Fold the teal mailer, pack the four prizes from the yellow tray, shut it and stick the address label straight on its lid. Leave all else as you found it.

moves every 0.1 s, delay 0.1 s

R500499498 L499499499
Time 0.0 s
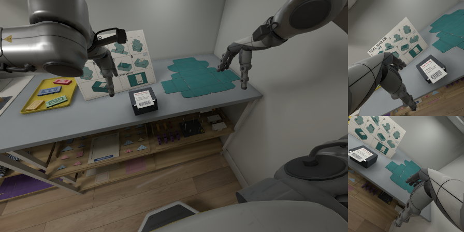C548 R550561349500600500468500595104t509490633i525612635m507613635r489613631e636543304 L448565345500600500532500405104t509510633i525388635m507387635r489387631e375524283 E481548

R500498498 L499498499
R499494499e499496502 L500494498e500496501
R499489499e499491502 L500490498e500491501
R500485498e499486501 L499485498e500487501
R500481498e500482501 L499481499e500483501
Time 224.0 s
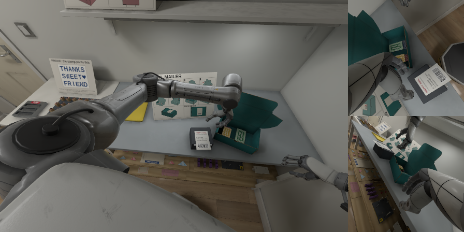C552 R637660293486596524452472583028t515528634i526572635m507572635r489543571e646576186 L553641347446584502416446502056t513486634i525413635m507412635r489456571e471587353 E528552

hold
hold
hold
Lt500497500i501496500
Lt504476501i502479498m500487502r500501507
Lt509447493i503456488m499460499r498493534
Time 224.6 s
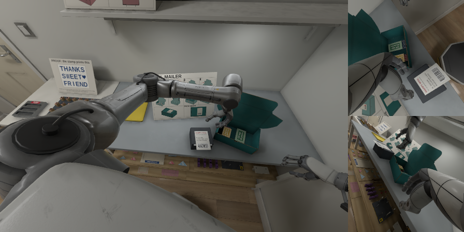C552 R637660293486596524452472583028t515528634i526572635m507572635r489543571e646576186 L553641347445584502416445503055t514480635i526407635m507410636r489457573e471587353 E528552

Lt514426476i502448479m498438486r495450557
Lt514435468i501457474m498440474r491395530
Lt509458472i500476481r492398498
Li500489489r499438476
Li501495495m499495495r501483488
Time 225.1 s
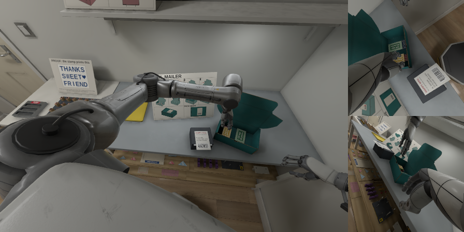C552 R637660293486596524452472583028t515528634i526572635m507572635r489543571e646576186 L553641347445584502416445503040t529399605i528348608m505338613r480353614e471587353 E528552

Lr501495495
Rt500503501i500505501m500501500 Li500499499
Rt503518499i501521501m500513503r500499507 Lr500500499
Rt508545490i503551492m500548502r499509536 Lr500501500
Rt513564474i503571473m499568492r495553557 Lr500497496
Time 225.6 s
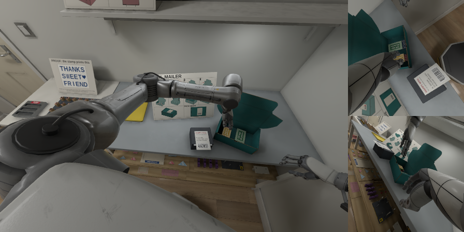C552 R637660293486596524452472583029t517538634i526586637m507580638r489542576e646576186 L553641347445584502416445503039t531395601i529345604m504334610r481347610e471587353 E528552

Rt512557469i502556472m498573473r493601534
Rt508536474i500526482m498546474r493598499
Rt503514488i500507493
Rt501505495i500505494m500507493r499518487
Rr500507494
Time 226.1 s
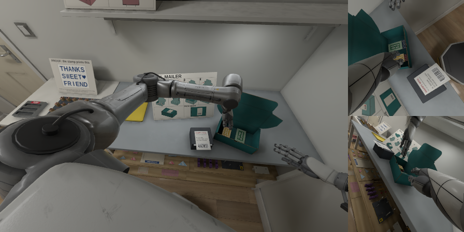C552 R637660293486596524452472583038t530604602i529652608m505664612r481651610e646576186 L553641347445584502416445503039t531395601i529345604m504334610r482347610e471587353 E528552

Rr500505495
Re499502503 Le502497499
Rr500502498e499501504 Le502495498
R499500500e498500505 L499500500e502494498
Re497500505 Le502494497
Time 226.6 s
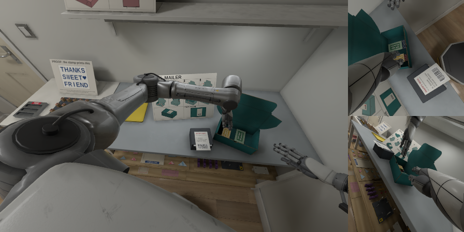C552 R637662293486596524452472583039t531605601i529655604m505665610r481657605e646578187 L552643347445584502416445503039t531395601i529345604m504334610r482347610e471588353 E528552

Re497499505 Le502492496
R498499499e496498505 Le501491495
Re495497506 L498500499e501490495
Re495497507 Le502489495
Re495497507 Le502489495
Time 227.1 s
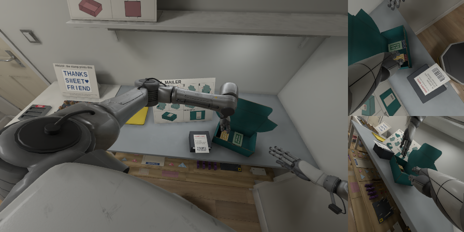C552 R637672293486596524452472583039t530605601i529655604m505665610r481657605e644586188 L553653347445584501416445503039t531395601i529345604m504334610r482347610e471593351 E528552

Re494497507 Le502490494
Re494497507 Le502490494
Re494498506 L498499499e502490495
R499498500e495498506 L498498500e502491496
Re496498505 Le503493496
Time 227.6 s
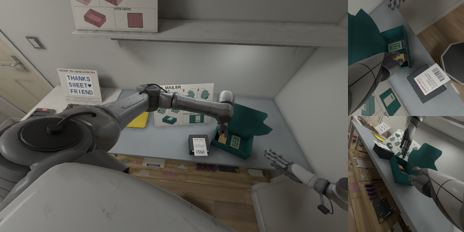C552 R637683293486596524452472583039t530605601i529655604m505666610r481657605e640594191 L552664347445584501416445503039t531395601i529345604m504334610r482347610e472598348 E528552

hold
R499498499e498499504 Le502497498
R499498499
hold
hold
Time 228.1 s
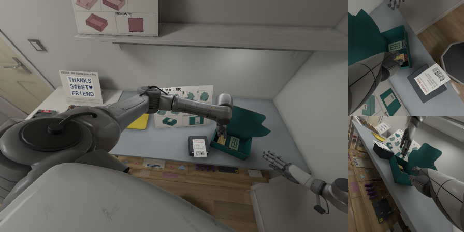C552 R637686293486596524452472583039t530605601i529655604m505666610r481657605e639596191 L552667347445584502416445503039t531395601i529345604m504334610r482347610e472599347 E528552

hold
R498498500
R497498501 L496498500 B500499499
R495498504500499500500 L493499501500499500500 B501498497
R493499506 L490499502 B501497494
R491499508500498500500 L488499504500498500500 B501496492
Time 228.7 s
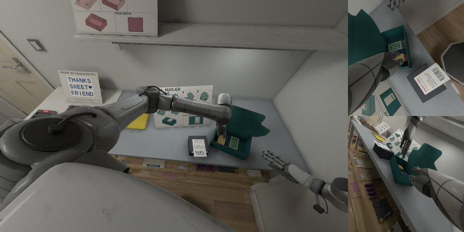C552 R636686294486596524452472583039t531605601i529655604m505666610r481657605e640596192 L551666347445584501416445502039t531395601i529345604m504334610r482347610e471599347 E528552

R488499510500498500500 L484499504500498500500 B502495490
R485498512500498500500 L481499504500498500500 B503494488
R483498514500497500500 L478500506500497500500 B503493486
R481499515500497500500 L476499507500496500500 B503492485
R479499517501497499500e500503518 L473499507500496500500 B503491483
